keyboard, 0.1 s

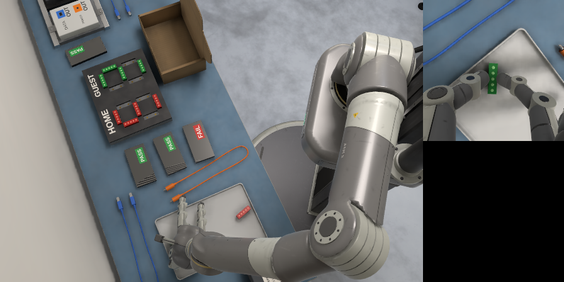R -101 1333 120, -35 92 16, 31 -5 95, 10, tips 0 -19 176, 30 124 158, 0 14 178, -30 123 158. Camera 1365, 0 95 31, 100 0 0

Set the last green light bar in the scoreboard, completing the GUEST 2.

> r1 x10 index 0 -2 2 ring 0 -2 1
